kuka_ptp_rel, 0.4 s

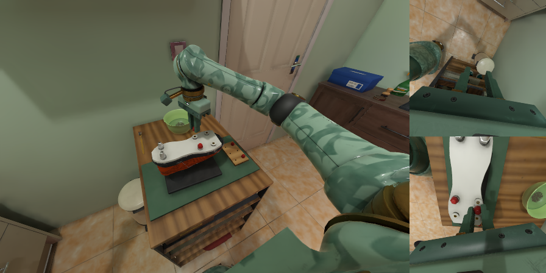R joints 87 33 -63 94 138 -143 -173, 517 -177 239, 0 0 -100, 96 29 0, 16. L joints 94 71 -71 104 130 -125 -4, 475 413 262, 13 5 -99, 97 18 14, 34. Torso joints 312. Base. Head -26 43. Camera 151 -37 553, 66 -33 -68, -44 -90 0

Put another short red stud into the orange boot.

R: PTP_REL {A1 -3.52, A2 -0.52, A3 1.51, A4 0.73, A5 -3.33, A6 0.48, A7 -0.53}
R: GRIP(0.0)
L: PTP_REL {A1 0.02, A2 0.05, A3 0.01, A4 0.07, A5 0.03, A6 -0.01, A7 0.04}
